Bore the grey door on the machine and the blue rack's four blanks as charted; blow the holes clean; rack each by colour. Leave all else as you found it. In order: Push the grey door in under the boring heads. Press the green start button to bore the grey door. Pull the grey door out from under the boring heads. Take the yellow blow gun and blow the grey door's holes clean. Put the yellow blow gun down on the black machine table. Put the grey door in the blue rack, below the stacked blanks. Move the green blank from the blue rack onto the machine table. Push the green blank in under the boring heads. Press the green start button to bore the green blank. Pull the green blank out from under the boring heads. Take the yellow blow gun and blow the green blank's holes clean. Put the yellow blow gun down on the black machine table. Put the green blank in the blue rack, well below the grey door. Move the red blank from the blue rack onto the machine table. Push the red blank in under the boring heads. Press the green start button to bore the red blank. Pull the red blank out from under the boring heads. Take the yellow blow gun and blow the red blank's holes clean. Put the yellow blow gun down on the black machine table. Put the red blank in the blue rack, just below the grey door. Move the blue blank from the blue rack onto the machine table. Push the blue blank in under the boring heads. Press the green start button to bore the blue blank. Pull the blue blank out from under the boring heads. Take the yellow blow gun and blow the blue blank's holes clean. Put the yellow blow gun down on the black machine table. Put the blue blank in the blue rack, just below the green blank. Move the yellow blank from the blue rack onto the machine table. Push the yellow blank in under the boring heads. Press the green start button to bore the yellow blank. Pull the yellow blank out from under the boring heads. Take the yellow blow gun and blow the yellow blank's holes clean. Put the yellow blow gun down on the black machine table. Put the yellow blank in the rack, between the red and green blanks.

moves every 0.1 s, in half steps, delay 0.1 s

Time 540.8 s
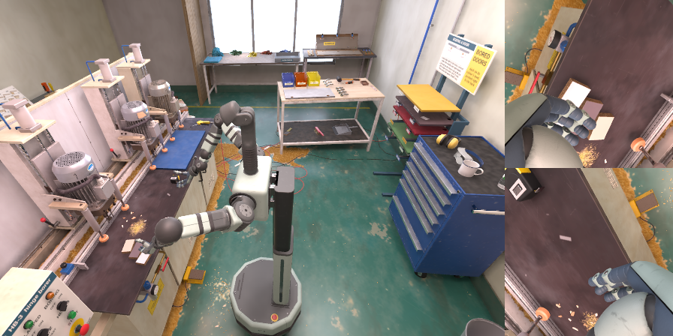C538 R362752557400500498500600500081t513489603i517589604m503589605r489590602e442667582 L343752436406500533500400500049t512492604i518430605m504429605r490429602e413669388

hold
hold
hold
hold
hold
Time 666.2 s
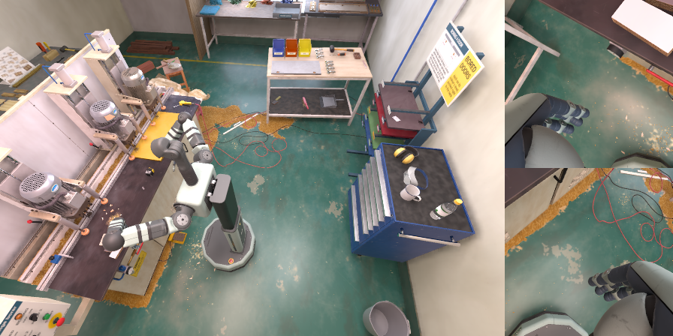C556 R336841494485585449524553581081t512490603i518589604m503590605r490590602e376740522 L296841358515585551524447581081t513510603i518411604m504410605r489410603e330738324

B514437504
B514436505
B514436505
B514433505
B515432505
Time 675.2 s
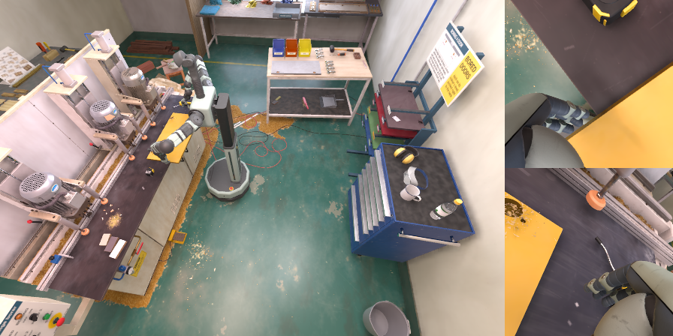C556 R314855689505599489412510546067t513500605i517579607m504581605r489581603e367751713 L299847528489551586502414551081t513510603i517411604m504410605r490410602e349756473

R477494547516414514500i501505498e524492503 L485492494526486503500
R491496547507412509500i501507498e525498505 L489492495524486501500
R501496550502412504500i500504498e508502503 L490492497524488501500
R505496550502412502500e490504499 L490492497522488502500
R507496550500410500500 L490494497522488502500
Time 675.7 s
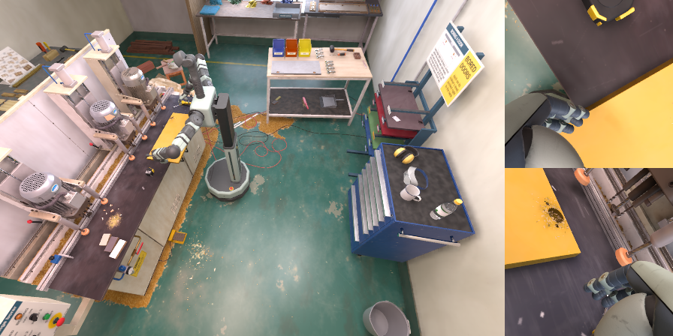C556 R310855701500600500403500476068t512498605i518579607m504580605r489581603e372748714 L295845527479530593499405531081t513510603i517411604m504410605r490410602e358765468

R507498546500412500500t500507501m500499500 L489494495523488504500
R507496544500414500500t501520500i500497500m500495500 L489494495521488504500
R507496544500416500500t502532498i500489501m500491500 L490494497520488502500
R506496540500428500500t500493499i500507498m500502500 L492494497518490502500
R505498530500448500500i501511497 L496494498514494501500
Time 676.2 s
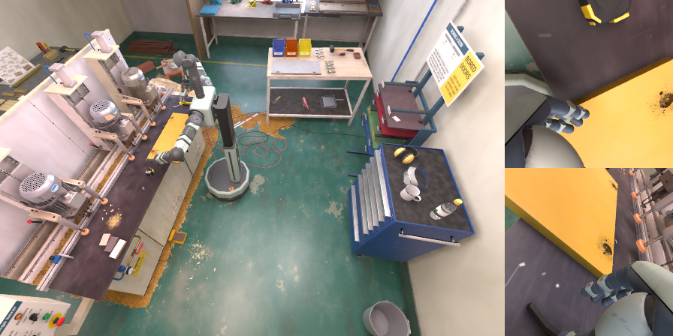C556 R311854715500600500458500409039t514520605i517570608m504574605r489581603e361754711 L290842526467509594498400509081t513510603i517411604m504410605r490410602e362770467

R506498517500468500500 L500496498508496501500
Ri500506498
R504496500500498500500i500504498
Ri500504498
Ri500504498
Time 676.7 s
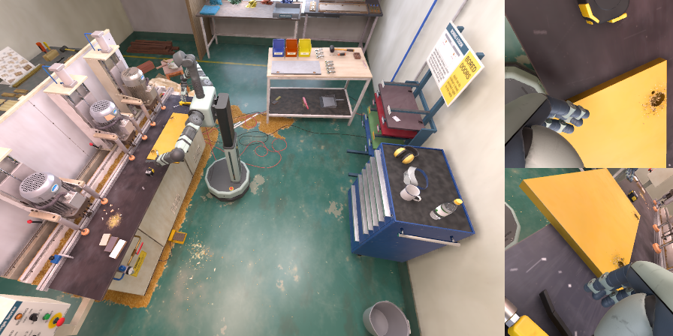C556 R311854719500600500477500403068t513499605i517579607m504580605r489581603e356759710 L290842526464504593499400504081t513510603i517411604m504410605r490410602e363771467

Ri500504498
Ri500504498
hold
hold
Ri500503498
Ri500503498
Ri500503498
Ri501504498
Ri501504498
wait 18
R502508500500498500500
R504520500
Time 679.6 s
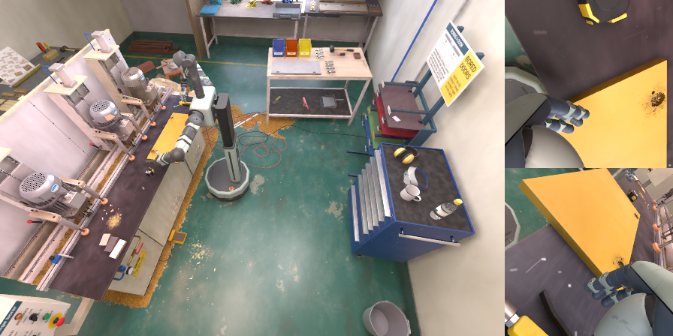C556 R311854719500600500477500403069t513499604i518580607m504580605r489581603e356759710 L290842526465504593499400504081t513510603i517411604m504410605r490410602e363771467

R506534499500498500500
R508544499500498500500 L502498500
R508548499500498500500
R506544499500498500500
R504534500
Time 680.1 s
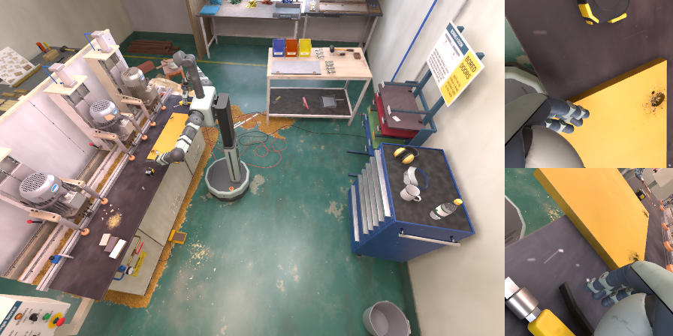C556 R312864719500600500479500402069t513499604i518580607m504580605r489581603e354768710 L290842526465504593499400504081t513510603i517411604m504410605r490410602e362771467

R502528500
R502518500
R502510498
R502504498
Ri500504498
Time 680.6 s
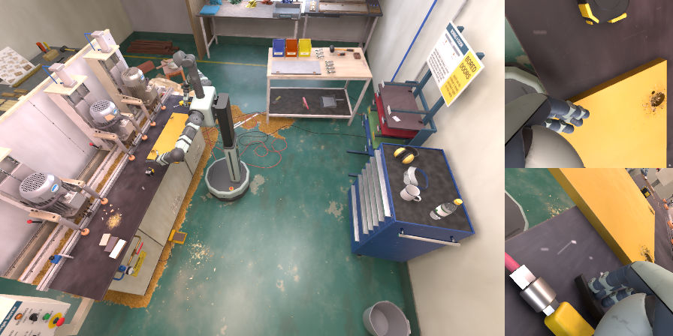C556 R313871719500600500480500402069t513499604i518580607m504580605r489581603e354775710 L290842526465504593499400504081t513510603i517411604m504410605r490410602e363771467

Ri500503498
Ri500503498
Rt500501500i500505498m500499500
Rt500504500i500503498m500496500r500497500
Rt500505500m500495500r500496500
Rt500505500i500502499m500495500
Rt500505500i500503498m500495500r500496500
Rt500505500i500503498m500495500r500496500
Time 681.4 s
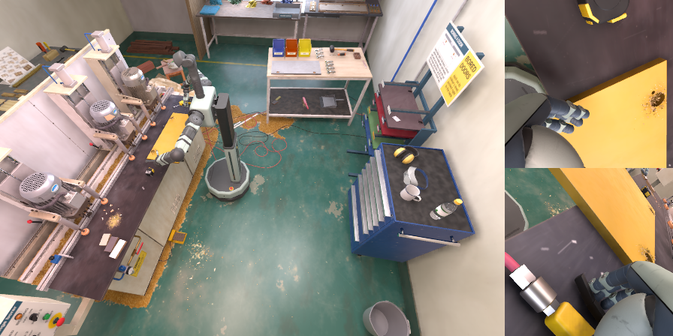C556 R313871719500600500480500402061t513504605i517580607m504575605r490577603e353775710 L290842526465504593499400504081t513510603i517411604m504410605r490410602e363771467

Rt500504500m500495500r500496500
Rt500504500i500508498m500495500r500496500
Rt500504500m500495500r500496500
Rt500504500m500495500r500495500
Rt500503500i500501500m500499500r500502500
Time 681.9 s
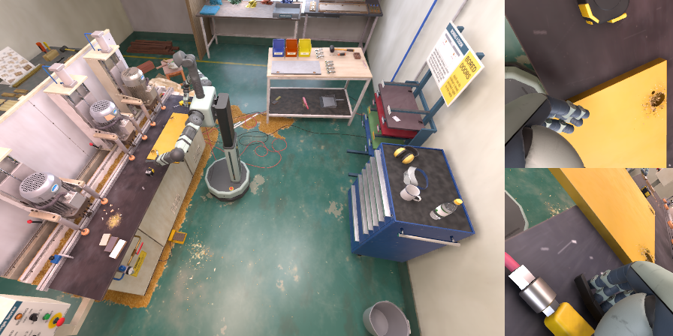C556 R313871719500600500480500402056t513509605i517586605m504569605r490571603e353775710 L290842526465504593499400504081t513510603i517411604m504410605r490410602e363771467

Rt501521497i500488503m500495499
Rt503538489i500477503m500490497
Rt504543484i499473502m500485496
Rt502533486m500482495
R500492498t497527486i501476495m501479494r500497500
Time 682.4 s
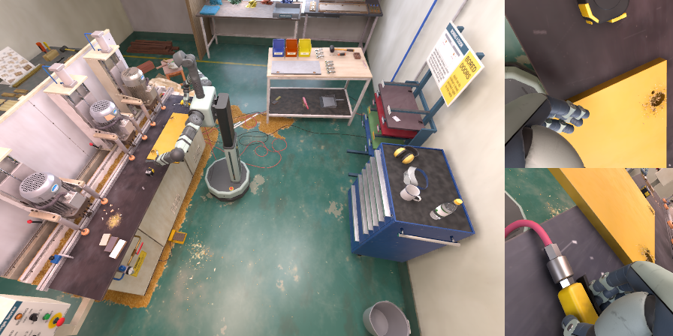C556 R313871719501600500479500402027t519529602i516573608m503565604r490573603e354775710 L290842526465504593499400504081t513510603i517411604m504410605r490410602e362771467

R498484498r500493500
R498472498t495529485m501481494r500492500
R502458498t494531484i501481496
R505448489502498498500
R512444477501500492500t492531483i502482497
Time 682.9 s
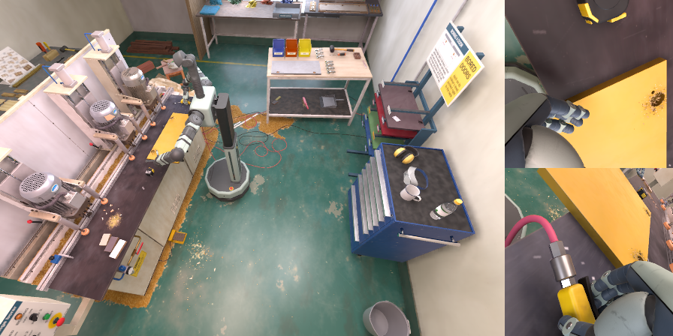C556 R313865719501600500479500402026t521526603i516568606m503561605r490565603e354770710 L290842526465504593499400504081t513510603i517411604m504410605r490410602e362771467

R522442459503504486500
R531444446504508481500
R539444435503510476500t492531483e499414476
R543446431503510474500
R540450425503510474500
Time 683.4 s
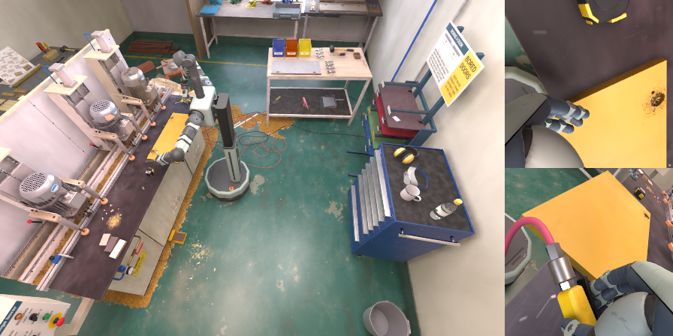C556 R321850706518598502472507404026t517526603i517568606m503562605r490565603e353749706 L290842526465504593499400504081t513510603i517411604m504410605r490410602e362771467

R534456422503512472500
R521462415503512472500t494532483i501483497
R509472411505512471500
R502478409503510472500
R501482411501510474500
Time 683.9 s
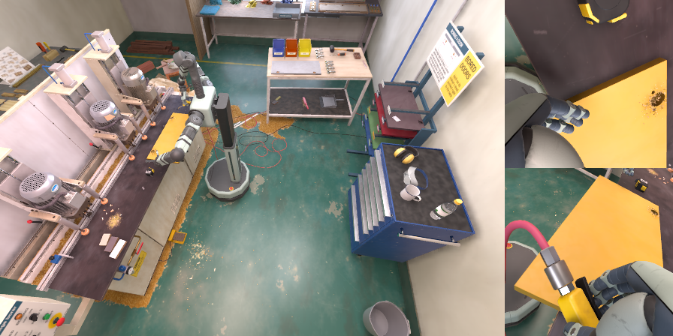C556 R328841684543590502465519408027t513526603i517568606m503563605r490565603e351733697 L290842526465504593499400504081t513510603i517411604m504410605r490410602e362771467

R499486432502508482500t497531484m501479492
R499490456501504488500
R501494476499502494500
R501498492500500498500
hold
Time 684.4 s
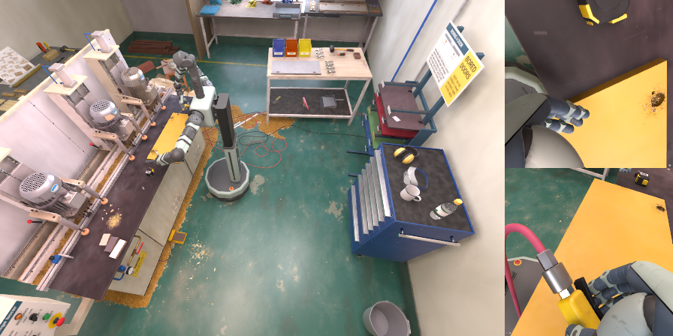C556 R328838670554584501462526411027t511525603i518567606m504563605r490565603e346731691 L290842526465504593499400504081t513510603i517411604m504410605r490410602e363771467

Rt500531484
R502498500
hold
hold
hold
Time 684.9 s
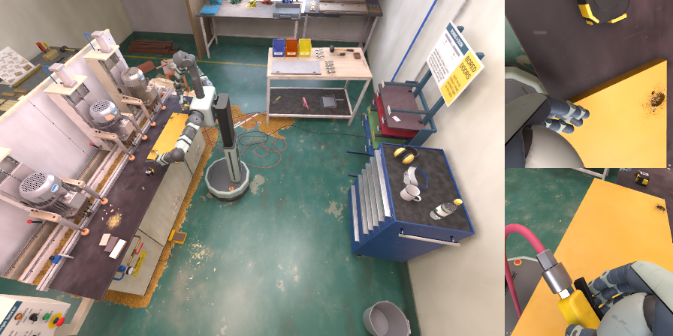C556 R328838670554584501462526411027t511525603i518567606m504563605r490565603e346731691 L290842526465504593499400504081t513510603i517411604m504410605r490410602e362771467

hold
Rt501531485i500485498
hold
hold
hold
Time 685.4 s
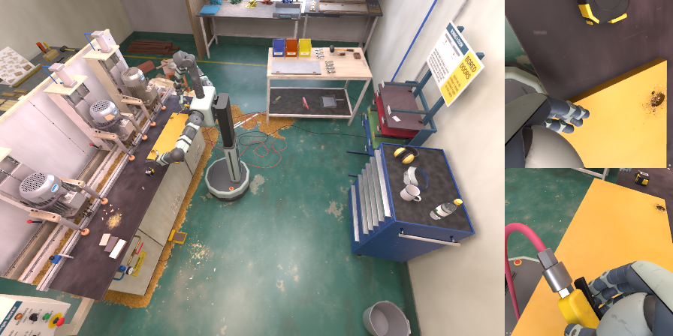C556 R328838670554584501462526411027t512525603i518567606m504563605r490565603e346731691 L290842526465504593499400504081t513510603i517411604m504410605r490410602e362771467

hold
hold
hold
hold
hold
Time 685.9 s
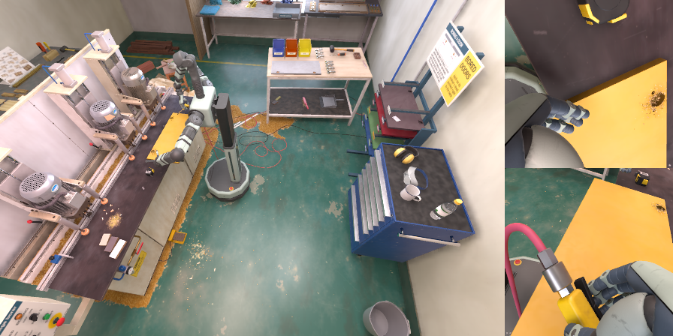C556 R328838670554584501462526411027t512525603i518567606m504563605r490565603e346731691 L290842526465504593499400504081t513510603i517411604m504410605r490410602e362771467

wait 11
Rt501531485i500484497m501479491
hold
hold
hold
hold
hold
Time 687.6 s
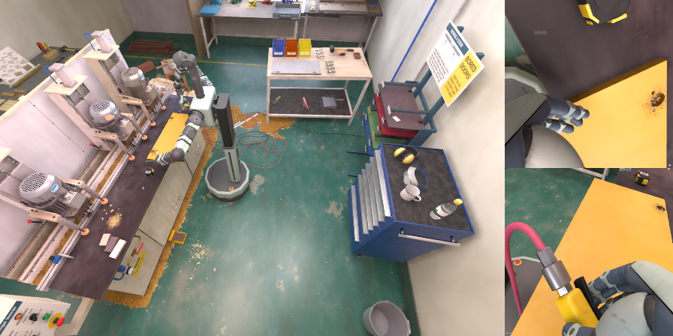C556 R328838670554584501462526411027t514525603i518567606m505562605r490565603e346731691 L290842526465504593499400504081t513510603i517411604m504410605r490410602e362771467

hold
hold
hold
hold
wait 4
R496498482498498500500
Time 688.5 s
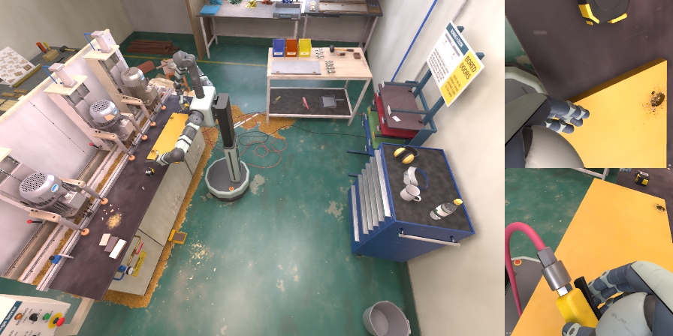C556 R328838670554584501462526411027t514525603i518567606m505562605r490565603e346731691 L290842526465504593499400504081t513510603i517411604m504410605r490410602e362771467

R492498461498496500500
R485498431498494502500
R480498408498494502500
R476496392498494502500
R474496384498492502500
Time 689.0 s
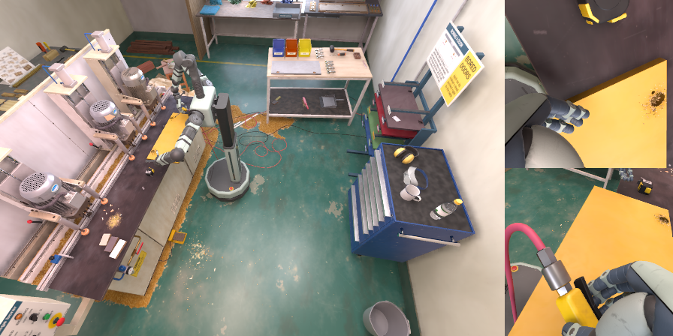C556 R324838654554584502465525410027t514525603i518567606m505562605r490565603e342731686 L290842526464504593499400504081t513510603i517411604m504410605r490410602e362771467

R473496382498492502500
R474496386498492504500
R474496386496492504500
R474496386496494502500e462520444
R474496386498494502500e463524440
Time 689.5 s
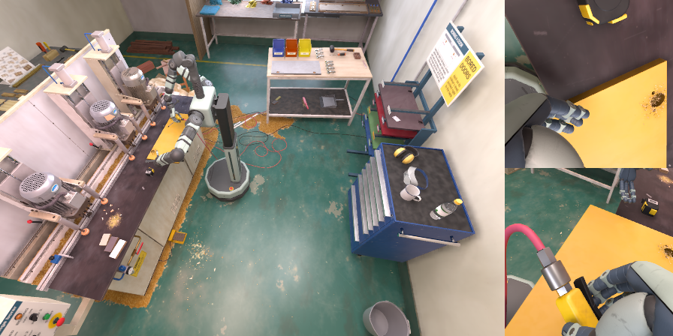C556 R316837622551586505471523407027t514525603i518567606m505562605r490565603e331733671 L290842526464504593499400504081t513510603i517411604m504410605r490410602e363771467

R474496386498492502500
R476496386496492504500
R476496386496492504500
R476496392498492502500t498532485m499480492
R478496402498494502500
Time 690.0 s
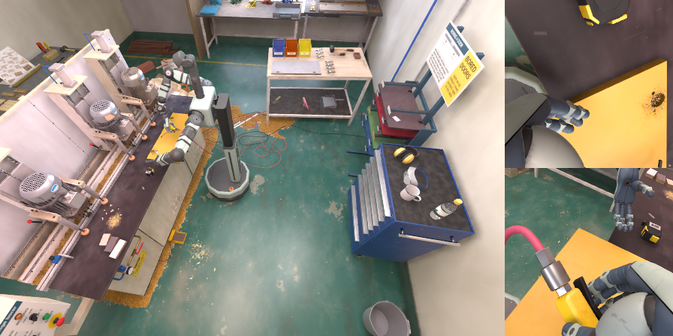C556 R309837590549587508477522405027t514525603i518567606m505562605r490565603e322739652 L290842526464504593499400504081t513510603i517411604m504410605r490410602e363771467

R484498425496496502500
R491498455498496502500
R496496480
hold
R500498502498500500500
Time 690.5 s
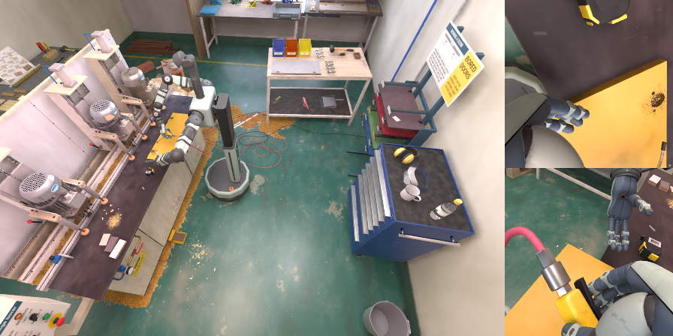C556 R305837575548587509479521405027t514524604i517567606m503561604r490565603e320744639 L290842526465504593499400504081t513510603i517411604m504410605r490410602e363771467

hold
Rt497532484
hold
hold
R502498502
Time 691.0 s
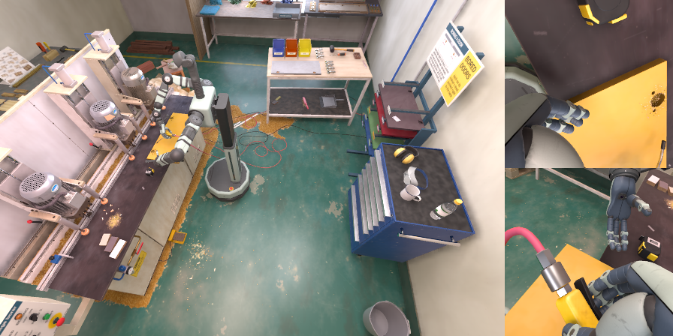C556 R305837575548587508479521405027t513524604i517567606m503561604r490565603e320744639 L290842526465504593499400504081t513510603i517411604m504410605r490410602e363771467

hold
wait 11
R504500520498498502500
R507502544498498504500
R510504573497498508500
R513506599497498510500
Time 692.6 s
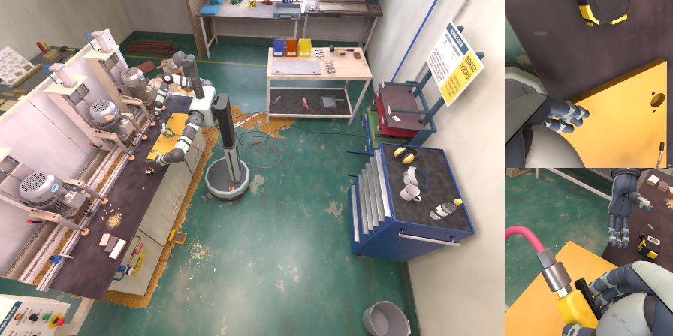C556 R306837579547588508479520404027t513524604i517567606m503561604r490565603e320743642 L290842526465504593499400504081t513510603i517411604m504410605r490410602e363771467

R516508617497498510500
R517508625497498512500
R515508627497498514500e527482582
R515508625495496513500
R517510627497496512500
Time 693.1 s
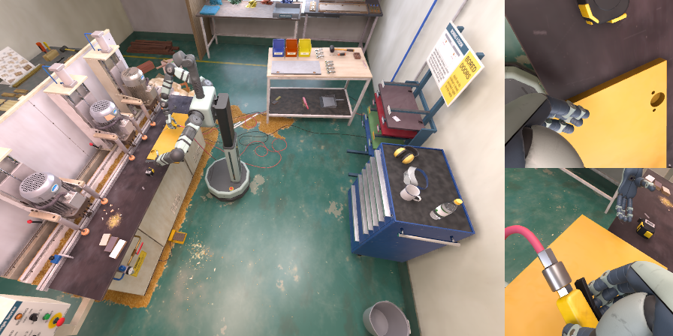C556 R309840610536593506477516404027t513524604i517567606m503561604r490565603e326735661 L290842526465504593499400504081t513510603i517411604m504410605r490410602e363771467

R517510627497496512500
R517510627497496512500
R517508627497498512500t497532484
R515508625497498514500
R515510625497496514500
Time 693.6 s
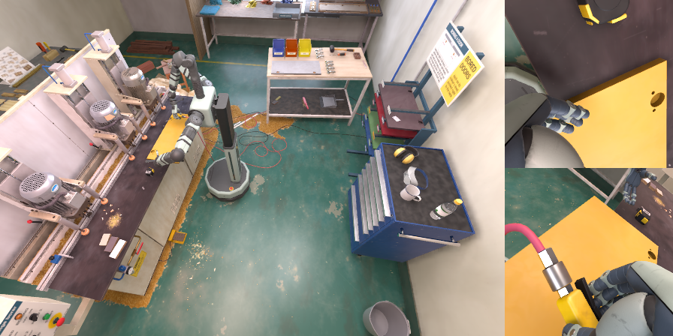C556 R313843644525597504477511403027t513524604i517567606m503561604r490565603e336734681 L290842526465504593499400504081t513510603i517411604m504410605r490410602e363771467

R517510627497496512500
R517510627497496512500
R515510625497496512500
R515510627497498514500
R515508627499498514500
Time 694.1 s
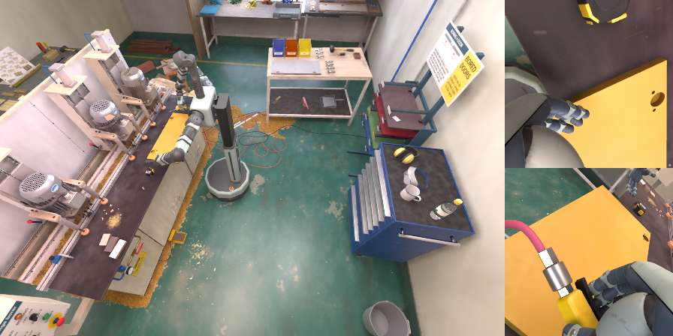C556 R316847678514599502477505403027t513524604i517567606m503561604r490565603e347737696 L290842526465504593499400504081t513510603i517411604m504410605r490410602e363771467

R517510623499496512500
R512514617497496512500
R506520612497496510500
R496530597
R486540580500498504500
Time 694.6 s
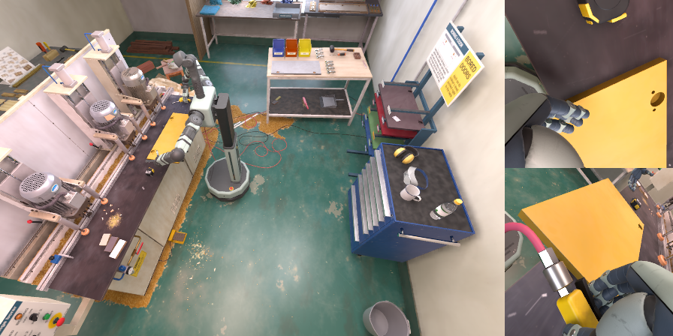C556 R319851711502600500478500402027t513524604i517566606m503561604r490565603e357750708 L290842526465504593499400504081t513510603i517411604m504410605r490410602e363771467

R479546569
R478548559
R486542542
R493538527
R495532513
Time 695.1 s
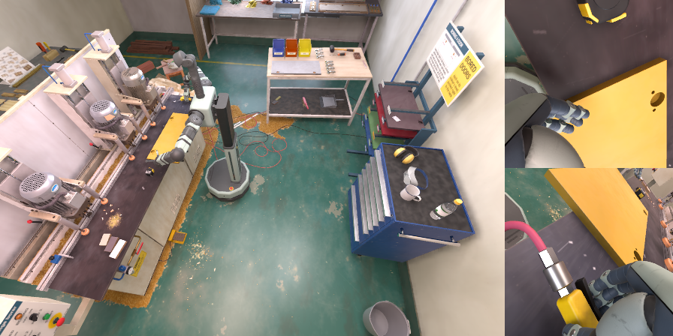C556 R314864729501600500478500402027t513524604i517566606m503561604r490565603e357775711 L290842526465504593499400504081t513510603i517411604m504410605r490410602e363771467

R498526500
R500518496
R500510496
hold
hold
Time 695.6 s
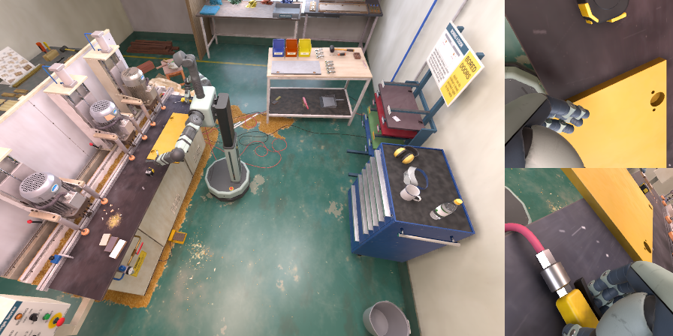C556 R314871731501600500478500402027t513524604i517567606m503561604r490565603e356786709 L290842526465504593499400504081t513510603i517411604m504410605r490410602e363771467

hold
Rt497521492i501491499m501488496 Lt500492502i500503501m500503500r500503500
Rt499504499i500498500m500498500 Lt500488502i500506501m500506500r500506500
Rt500499500i500501500m500501500r500501500 L502498500502498500500t500486501i500509501m500509500r500509500
R502498498500500500500 L500498500t499487500i500510500m500510500r500510500
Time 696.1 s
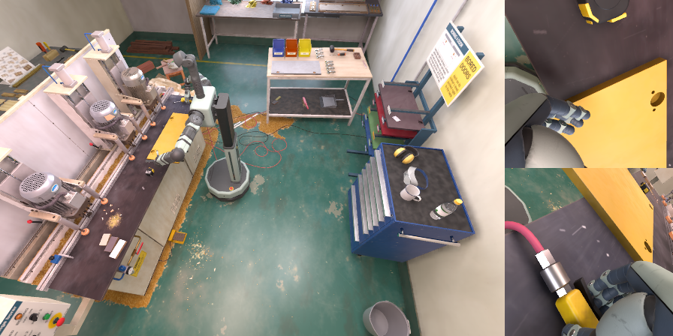C556 R314871731501600500478500402029t514523604i517567606m503562605r490565603e356786709 L290842526465504593499400504078t513504604i517414605m504413605r490413602e363771467

Rt497503499i500499500r500502500 L500500500500496500500t499489500i500510500m500511500r500511500
R504498498500500500500m500499500r500502500 Lt500495500i500510500m500511500r500511500
R504498498500502500500t496504499i501500500m500501500r500505500 L502498502500498500500t500494500i500510500m500511500r500511500
Rt495498499i501502499m500506499r500507500 L500498502500498502500t500493500i500501500m499500500r500504500
R502496500t496493499i502505499m501509499r500509500 L500498502500496502500t501478496i500507499m500502499r500502500
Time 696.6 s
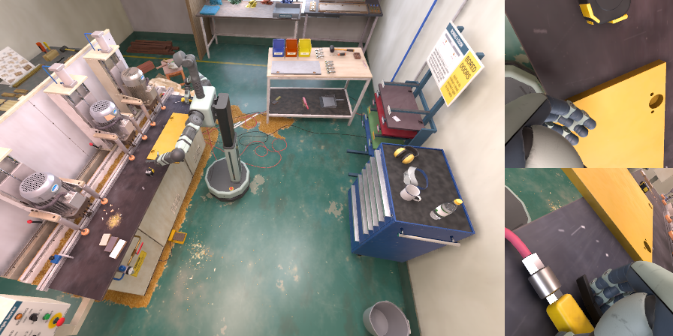C556 R314871730501600500477500403044t515514605i516574606m502567605r490568603e356785710 L289842526462504592499400503047t513490605i517431606m504430605r490430602e363771467

R502490498t496489499i502507499m501512499r500510500 L502500502500494500500t500500499i500502500m500503500r500502500
R502478498t498489500i501508500 L500498502500494500500t500504500i500503500m500505500r500503500
R502466498t500494501i500503500m500503501 L498498504502492502500t500506501i500502500m500501500
R499454494498504498500t502499501i499498501m500498501r500500499e503446508 L497500506502486502500t500504501i501501500m500502500
R496448484495514494500i499496500m500496500r500498499e505438510 L495502507500484502500m500502500
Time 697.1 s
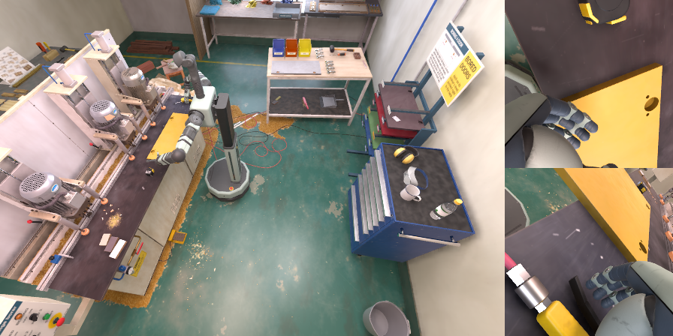C556 R314868730501600500477500403068t511502604i518583605m503581604r489580603e357780711 L288842527458503591499400503037t513484604i517435605m503433605r490434602e364772466

R490452467493532487500t501501500i500496500m500497500r500497500 L495500509500482502500
R483462450490550477500i500497500 L495500509500482502500
R475470438485566473500i500498500r500499500 L493500509502482502500
R473476432483574472500i500498500 L493500509502482502500
R475480432483576470500 L493500511500482502500
